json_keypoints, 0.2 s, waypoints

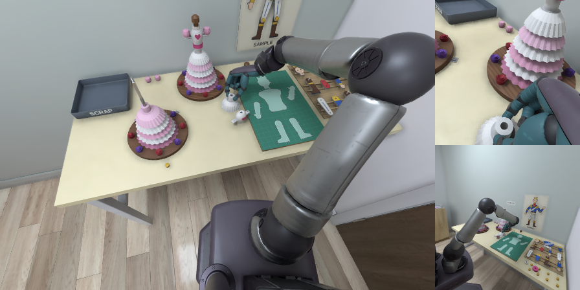R 534 117 50, -38 30 -88, 62 78 0, 9, tips 15 30 124, 16 64 125, 6 43 73, -10 40 65, -21 39 58. Base. Camera 10 156 546, 52 2 -86, 3 -100 0
{"arm": {"points": [579.5, 80.9, 155.5, 525.4, 105.4, 50.3, 543.2, 127.7, 50.2], "thumb": [14.9, 30.2, 124.3], "index": [15.5, 63.9, 125.1], "middle": [6.2, 43.4, 72.7], "ring": [-10.0, 40.1, 64.8], "little": [-21.4, 39.2, 58.3]}, "base": [0.0, 0.0, 0.000]}

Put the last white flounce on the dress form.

{"arm": {"points": [567.3, 107.4, 211.9, 516.0, 135.9, 106.7, 528.6, 151.5, 106.7], "thumb": [15.7, 40.2, 121.2], "index": [16.5, 54.1, 122.1], "middle": [6.2, 43.3, 68.7], "ring": [-10.0, 40.0, 60.8], "little": [-20.6, 39.8, 54.4]}, "base": [-0.1, 0.5, 0.000]}
